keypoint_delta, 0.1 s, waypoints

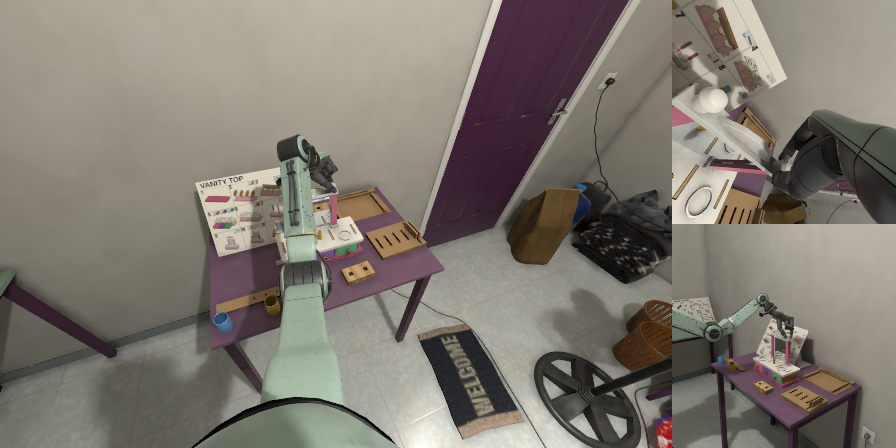R -13 521 744, 55 83 6, -11 1 99, 5, tips 20 40 148, 21 74 150, 8 54 76, -14 52 67. Base. Head -23 43. Camera 805, 0 69 73, 100 0 0

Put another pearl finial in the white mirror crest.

R500500499501500494499500508t500495500i499505500m500499501r500500500 B500500500 E500505
